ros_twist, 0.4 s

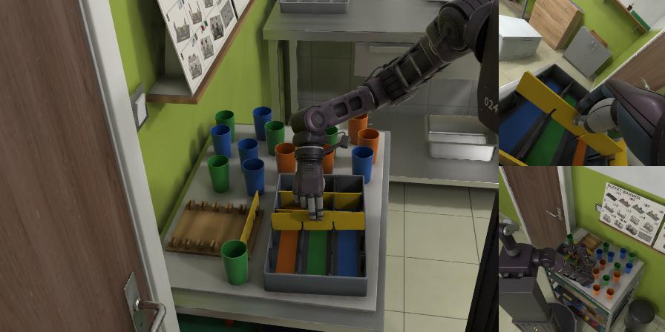R 368 -220 109, 2 14 -99, 54 83 13, 0, tips 12 36 104, 19 45 105, 5 45 105, -8 32 50, -18 33 45. Base. Camera 853 617 934, -30 -76 -58, -91 42 -7

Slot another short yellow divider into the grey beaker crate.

twist: {linear: {x: 0.002, y: 0.000, z: -0.025}, angular: {x: 0.00, y: 0.00, z: 0.00}}
gripper: {position: 0.000}
thumb: {thumb_x: 0.000, thumb_y: 0.000, thumb_z: 0.000}
index: {index_x: 0.000, index_y: 0.000, index_z: 0.000}
middle: {middle_x: 0.000, middle_y: 0.000, middle_z: 0.000}
ring: {ring_x: 0.000, ring_y: 0.000, ring_z: 0.000}
little: {little_x: 0.000, little_y: 0.000, little_z: 0.000}
cmd_vel: {linear: {x: 0.000, y: 0.000}, angular: {z: 0.000}}
